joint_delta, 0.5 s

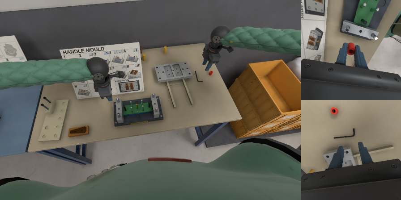R joints 70 66 -94 105 -104 71 -48, 691 -437 989, 0 0 -100, -100 0 0, 38. L joints 71 47 -99 127 65 -80 -4, 546 131 1012, 0 0 -100, -100 -5 0, 19. Torso joints 913. Base. Head -9 60. Camera 130 -13 1655, 49 -8 -87, -15 -99 0

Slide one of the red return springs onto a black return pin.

R470495500378524449386500 L467430483487458499540482 B500500500 E500500
